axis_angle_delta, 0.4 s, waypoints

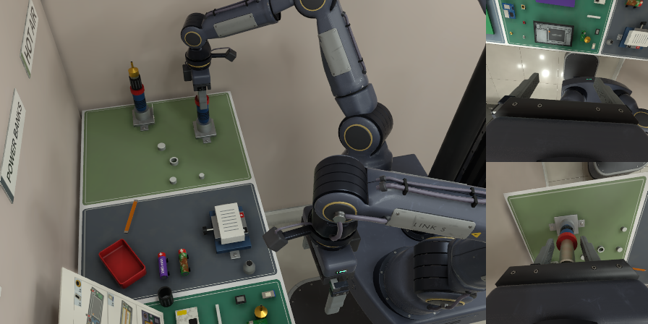R 428 -490 129, 0 0 -100, 5 100 0, 52. L 332 216 336, 0 0 -100, 0 -100 0, 110. Base. Camera 538 574 1059, -14 -65 -75, -98 21 0

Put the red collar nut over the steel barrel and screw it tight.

right position: 0.0 0.0 0.0; rotation: 0.00 -0.01 1.00 54.3
left position: 0.0 0.0 0.0
base: 0.0 0.0 0.0
